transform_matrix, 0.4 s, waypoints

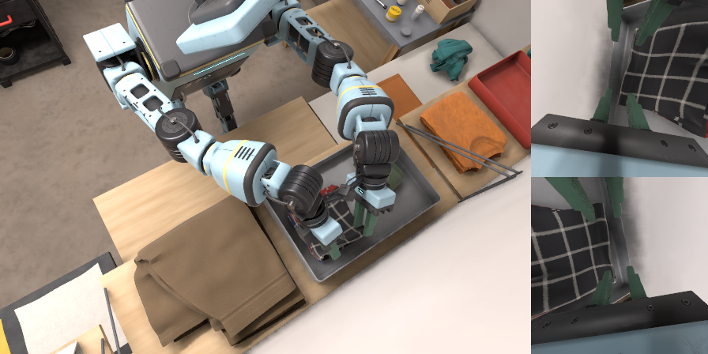R 761 -51 1203, 60 17 -78, 79 0 61, 26. L 759 49 1204, 57 -25 -78, -79 8 -61, 26. Base. Camera 746 -314 1988, -25 27 -93, 53 84 10
right matrix: -0.107 0.791 0.603 0.761 0.985 0.001 0.174 -0.051 0.137 0.612 -0.779 1.203; gripper: 0.026
left matrix: -0.214 -0.792 0.572 0.759 -0.965 0.080 -0.250 0.049 0.152 -0.606 -0.781 1.204; gripper: 0.026
base: 0.000 0.000 0.000

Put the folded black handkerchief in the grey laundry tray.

right matrix: -0.090 0.843 0.530 0.719 0.985 -0.002 0.171 -0.050 0.145 0.537 -0.831 1.250; gripper: 0.030
left matrix: -0.202 -0.842 0.501 0.717 -0.967 0.090 -0.239 0.049 0.156 -0.532 -0.832 1.251; gripper: 0.028
